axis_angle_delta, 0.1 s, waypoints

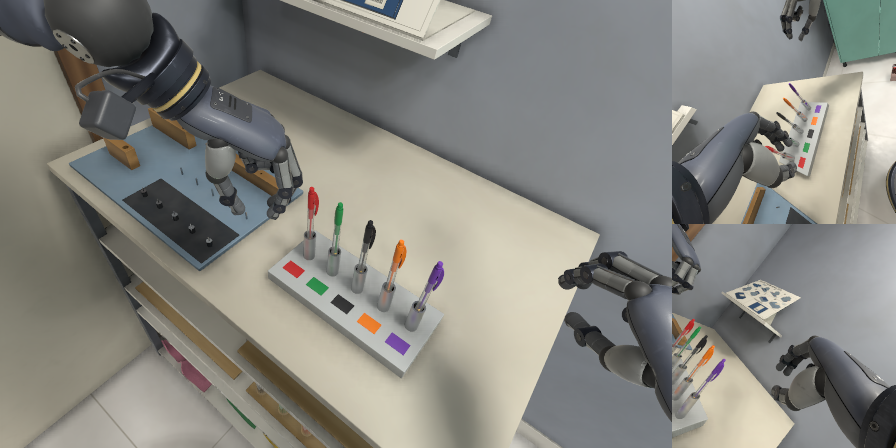R 537 -258 241, 55 49 -68, 50 46 73, 22, tips 15 28 125, 23 66 125, 7 66 126, -10 40 66, -21 39 60. L 435 73 228, 0 0 -100, -72 70 0, 24, tips 15 -27 124, 24 -66 126, 6 -67 126, -10 -40 66, -21 -39 59. Base. Camera 214 -182 553, 58 38 -72, 61 -79 8

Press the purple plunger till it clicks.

right position: 0.0 0.0 0.0; gripper: 2.2; thumb: 0.0 0.1 0.0; middle: 0.0 0.0 0.0; ring: 0.0 0.0 0.0; little: 0.0 0.0 0.0
left position: 0.0 -0.1 0.0; rotation: 0.84 0.51 -0.19 0.1; thumb: 0.0 0.1 0.0; index: 0.0 0.0 0.0; middle: 0.0 0.0 0.0; ring: 0.0 0.0 0.0; little: 0.0 0.0 -0.1
base: 0.0 0.0 0.0
